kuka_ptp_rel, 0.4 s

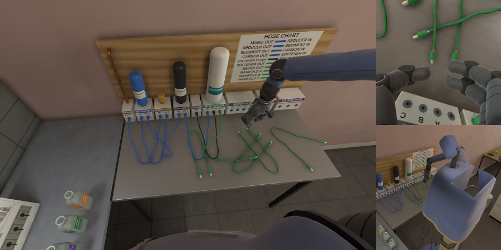R joints 94 60 -123 100 -58 -5 23, 702 -491 113, 5 1 -100, -27 96 0, 25, tips 0 -24 159, 15 23 160, -15 23 160. Torso joints 925. Base. Head -9 51. Camera 131 -22 884, 62 -9 -78, -16 -99 -1

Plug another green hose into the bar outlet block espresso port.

PTP_REL {A1 -5.05, A2 -0.66, A3 0.63, A4 -3.92, A5 3.44, A6 -0.33, A7 -3.51}
GRIP(24.8)
SET_torso({t1 -2.8})
